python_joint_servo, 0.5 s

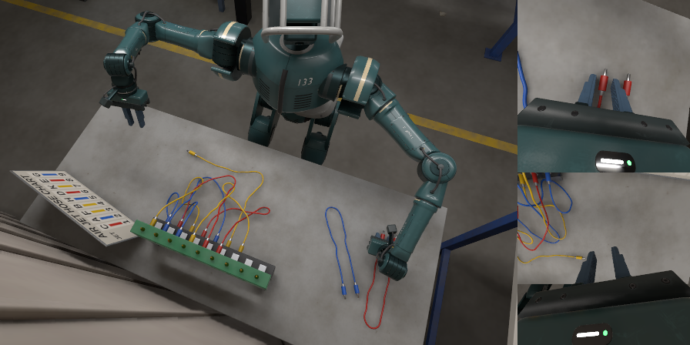R joints 123 97 -99 119 -86 94 13, 361 -432 1033, 32 6 -95, 17 -99 0, 28. L joints 80 60 -103 69 -81 105 -170, 372 463 816, -60 -1 -80, -4 100 1, 28. Torso joints 352. Base. Camera 742 191 1935, -36 -18 -91, -37 93 -3
right.servo_j([2.140, 1.700, -1.726, 2.084, -1.499, 1.641, 0.231])
right.gripper.move(0.028)
left.servo_j([1.399, 1.048, -1.798, 1.198, -1.407, 1.825, -2.961])
left.gripper.move(0.028)
torso.move(0.352)
base.move(0.000, 0.000, 0.000)

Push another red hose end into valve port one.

left.gripper.move(0.000)
